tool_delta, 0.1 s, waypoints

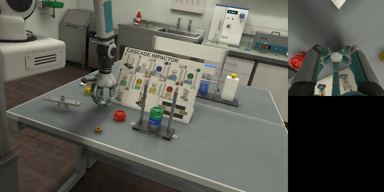R -131 485 1027, 0 100 0, 32 0 95, 30, tips 0 -23 146, 22 -7 145, 14 19 146, -13 18 146, -21 -7 146. Base. Camera 522, 5 38 92, 99 -14 0

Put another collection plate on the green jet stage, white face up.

R452453450500500500485t500510495i488504494m492489494r508488494l513504494 B500500500
